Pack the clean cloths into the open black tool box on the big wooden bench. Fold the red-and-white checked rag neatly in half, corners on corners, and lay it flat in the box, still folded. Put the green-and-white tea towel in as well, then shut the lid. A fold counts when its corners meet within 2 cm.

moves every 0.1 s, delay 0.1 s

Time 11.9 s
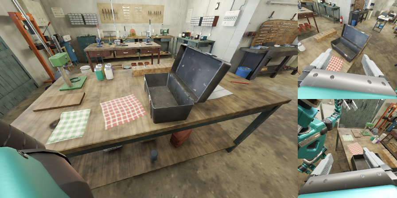C538 R558491291413547517497460592094e619519233 L453489309562542566571503430094e380528277

hold
L500501501
L501503505497499499500
L502506512493497498500e502499507
L503510521488495497500e504498513
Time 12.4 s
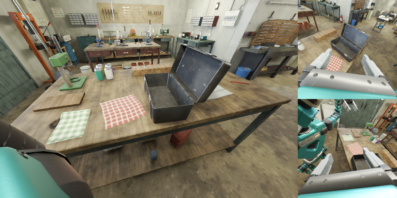C538 R558491291413547517497460592094e619519233 L453490311562544565572500431094e380528277

L504516528484493496500e505498515
L506523533481490496500e507498518
L508529537478488497500e508499522
L510536540476485498500e510499525
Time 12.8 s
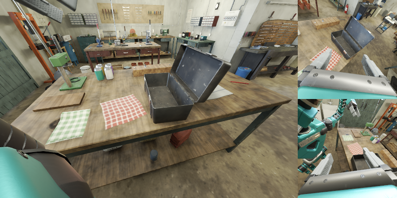C538 R558491291413547517497460592094e619519233 L456498324557557559580479443094e382527284

L512544541475482500500e512499525
L512550539475481502500e514500526
L512556536476479504500e516501526
L511559531478478506500e518503526
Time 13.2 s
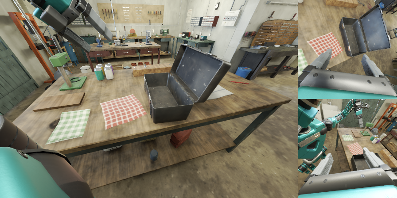C538 R558491291413547517497460592094e619519233 L461518342542578547591464478094e388527295

Re499500500 L509560525481477509500e517502524
L506559520484478511500e518502522
L504556516487479512500e518501519
L501552511490481512500e517502518
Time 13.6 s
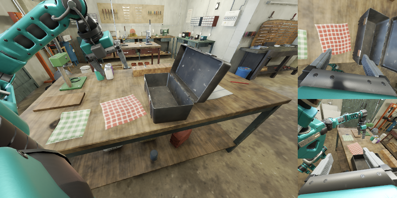C538 R558491291413547517497460592094e619519233 L464545352516593532595477519094e395528306

L499543507493484512500e515503515
L498536504496487510500e512502511
L497528503498490508500e509502508
L498519502499493506500e507501506
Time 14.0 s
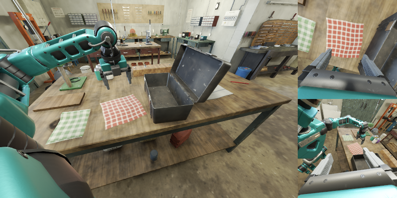C538 R558491291413547517497461592094e619519233 L464563355494597524590495543094e401529313

L499511501499496504500
hold
hold
hold
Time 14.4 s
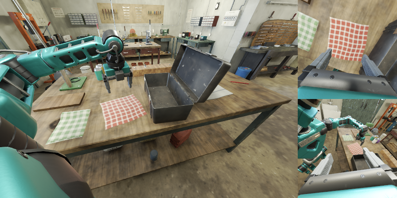C538 R558491291413547517497460592094e619519233 L463567356488597523588500547094e404530315

L496508505501500500497
L492518511501500501491
L488528519501500501500
L486536524502500501490
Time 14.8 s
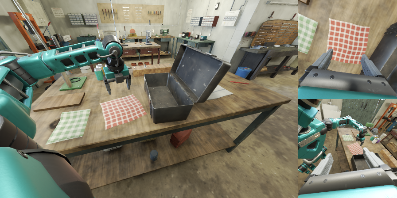C538 R558491291413547517497460592094e619519233 L461573359487596524588500547085e403530314

L484540526503500501500
L483541527503500501494
L484540526503500501500
L486538523503500501500
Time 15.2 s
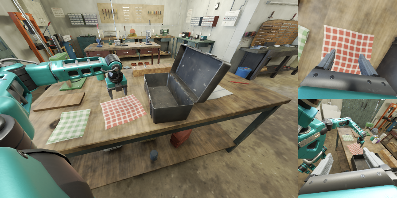C538 R558491291413547517497460592094e619519233 L454590371485595527588500548072e402534313

L490533517
L494529511
L497524507
L497520505
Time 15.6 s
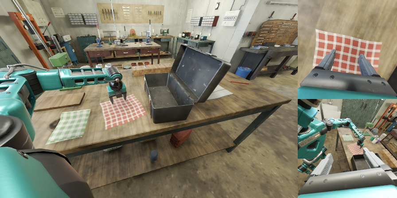C538 R558491291413547517497460592094e619519233 L449606378485595529588500548072e404538314

L499511503
hold
L500500500
hold
hold
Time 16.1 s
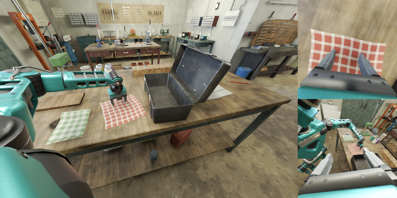C538 R558491291413547517497460592094e619519233 L449609378485595529588500548072e404539315

L500502500500501500500
L500504500
L500505500
L500500500
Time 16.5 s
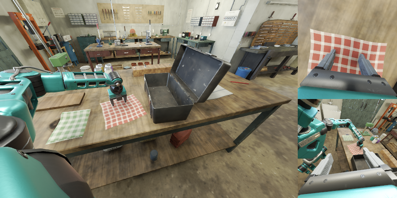C538 R558491291413547517497460592094e619519233 L449610378485594529588500547072e404539315

hold
hold
hold
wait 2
L500500500500500500494
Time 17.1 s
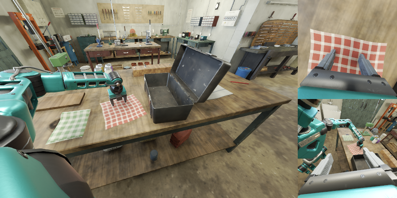C538 R558491291413547517497461592094e619519233 L449610378485595529588500547072e404539315

L500502500
L500504500
L500505500
L500506500500500500497
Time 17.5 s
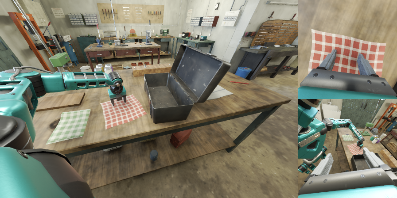C538 R558491291413547517497460592094e619519233 L449610379485594529588500547066e404539315

hold
L500506500499500500494
hold
L500505499500500500497
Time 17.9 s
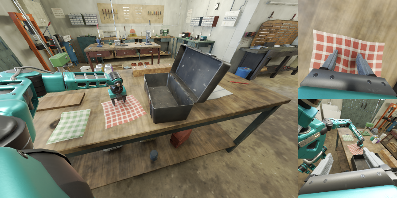C538 R558491291413547517497460592094e619519233 L449610379485594529588500547058e405539315

hold
L499505499499500500490
L499505499500500500490
L499505500501500500495
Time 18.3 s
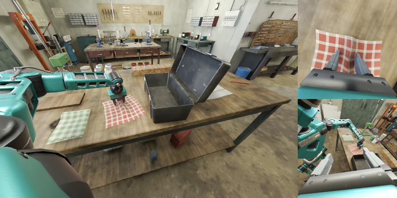C538 R558491291413547517497460592094e619519233 L449610379485594530588500547046e404539315

hold
L500506500500500501493
L500506500501500501500
L499505500501500501494
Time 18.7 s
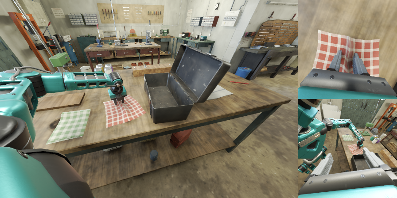C538 R558491291413547517497460592094e619519233 L449610379484594531588500547036e404539315

hold
L499506500501500501493
hold
L499505500501500501494
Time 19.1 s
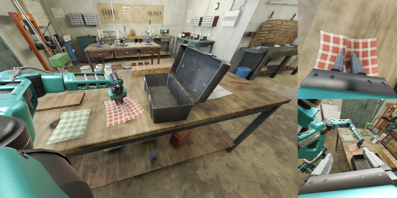C538 R558491291413547517497460592094e619519233 L449609379483593533588500547024e404539315

hold
L499505500500500501493
L499505500501500501500
L499506499501500501494
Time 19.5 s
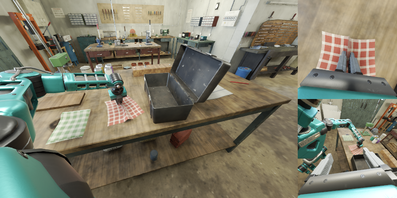C538 R558491291413547517497460592094e619519233 L449609379482592534588500547012e404539315

L499506499500500500494
L498506499
hold
hold
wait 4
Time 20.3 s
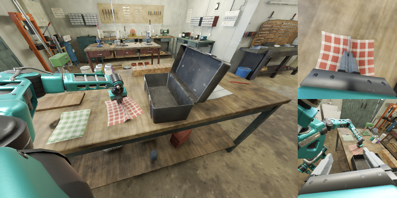C538 R558491291413547517497460592094e619519233 L449609379482592536588499547004e404539315

hold
L498507499
hold
L498506499
L498506499499500501500
hold
hold
hold
L498507499
hold
L498506499
hold
hold
hold
hold
L498507499
hold
L498506499
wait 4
L498507499
hold
L498506499
hold
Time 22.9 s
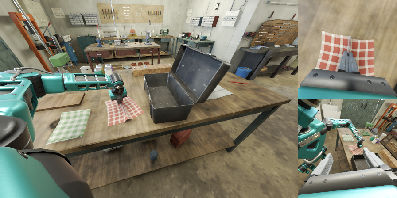C538 R558491291413547517497460592094e619519233 L449609379482592536588499547004e404540315

hold
hold
hold
L498507499
hold
L498506499
hold
hold
hold
hold
L498507499
hold
L498506499
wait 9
L503497502503499496500
L507493504506499492500
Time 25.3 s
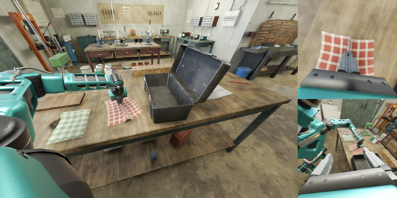C538 R558491291413547517497460592094e619519233 L449609379482592536588499547003e403539314

L512487506509499490495
L514482506511499488500
L516479507512499487500
L515479507512499487500
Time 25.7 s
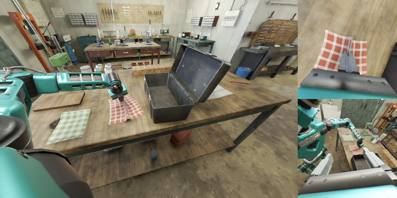C538 R558491291413547517497460592094e619519233 L454604381495588547586480547002e400538311

L514478507512499486500
L514477507511499487500
L513476507509498491500
L512473506507498495500
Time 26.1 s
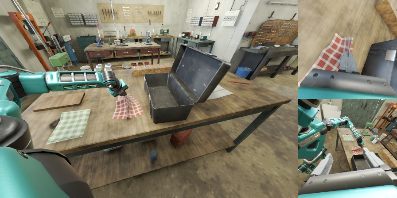C538 R558491291413547517497460592094e619519233 L460594384510578562579456542002e397536308

L510469506505498497500
L509467505505498498500
L510467504504498499500
L510467502504498499500
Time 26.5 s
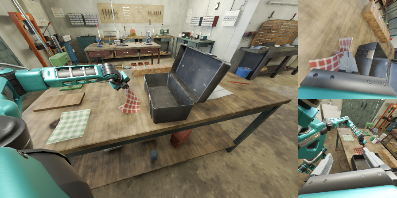C538 R558491291413547517497460592094e619519233 L465581387512571569575447540002e397535308

L511466497503500500500
L512465491501502501500
L513463486499503501500
L514462481499504502500
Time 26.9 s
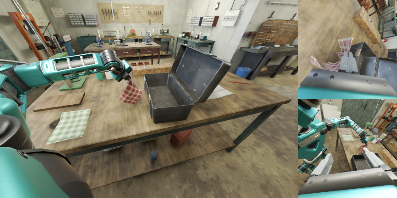C538 R558491291413547517497461592094e619519233 L470565386512568572575446538002e399534310

Re500501500 L515461479499504502500e507490507
L515461479499504502500
L515461480499505502500
L515462480498505502500
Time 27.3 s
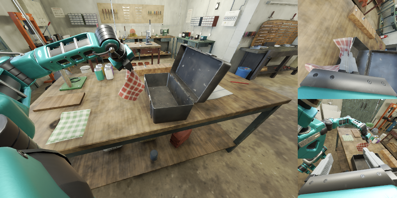C538 R558491291413547517497460592094e619519233 L477548377515570570578449535002e402530313

L517462480498504502500
L520464480499504502500
L526470482499505503500
L532476485498506504500e534483518
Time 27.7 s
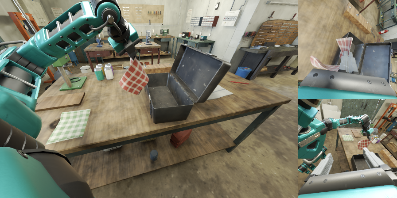C538 R558491291413547517497461592094e619519233 L484531368517572567582452530002e410525320

L538485490497505504500e537483517
L541494494497505504500
L542501497498505504500
L542504499498505504500
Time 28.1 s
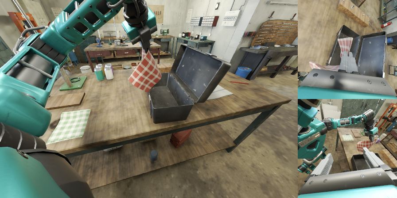C538 R558491291413547517497460592094e619519233 L503524363518576562588459525002e431518329

L542506500498505504500
L541507500498505504500
L538507499498504504500
L535505499499504503500
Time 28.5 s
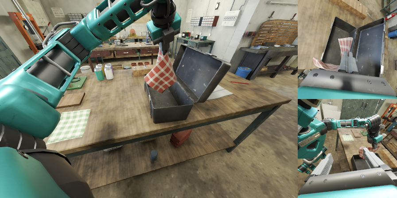C538 R558491291413547517497461592094e619519233 L521527363517580558592466520002e448516332

L527503500499503502500
L517502500499502501500
L508501500
hold
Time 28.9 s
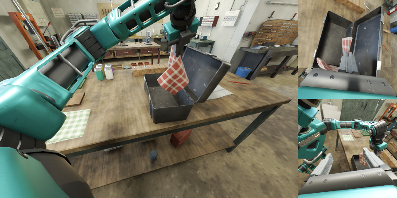C538 R558491291413547517497460592094e619519233 L531528363516581556594469517002e455515332

hold
hold
L500500500500500501500
hold
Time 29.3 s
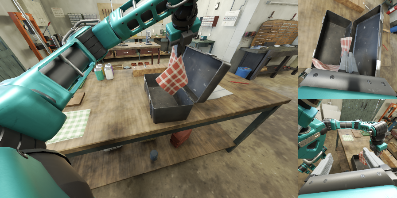C538 R558491291413547517497460592094e619519233 L532528363517581556594469517002e456515332

hold
hold
hold
hold
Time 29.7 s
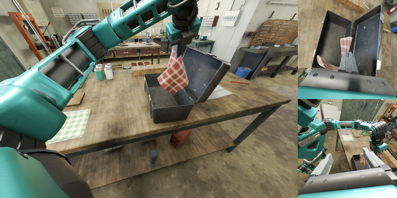C538 R558491291413547517497461592094e619519233 L532528363516581556594470517002e456515332

hold
hold
hold
hold
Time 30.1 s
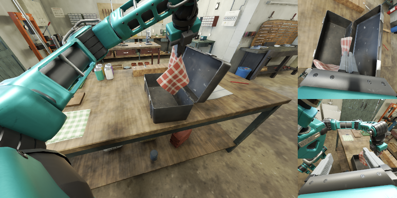C538 R558491291413547517497461592094e619519233 L532528363516581556594470517002e456515332

hold
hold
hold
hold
